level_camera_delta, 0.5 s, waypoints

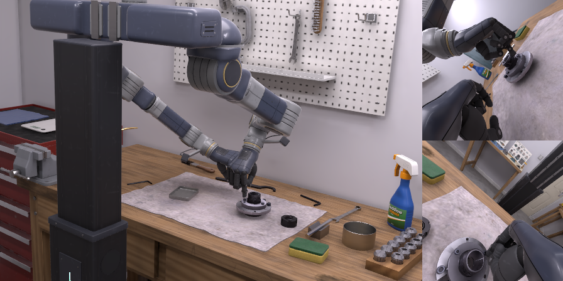R 132 603 1634, 0 100 0, -54 0 -84, 0, tips 21 44 80, 18 48 125, 6 43 74, -10 40 66, -22 39 60. L 125 621 1789, 51 86 -1, -67 41 62, 8, tips 17 -31 106, 18 -64 107, 7 -44 74, -10 -40 66, -21 -39 59. Base. Camera 677, 1 26 97, 100 -4 0

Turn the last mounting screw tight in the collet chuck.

R502511500500499499500t500500500i500500500m500500500r500500500l500500500 L500500500500500500501t500500500i500500500m500500500r500500500l500500500 B500500500
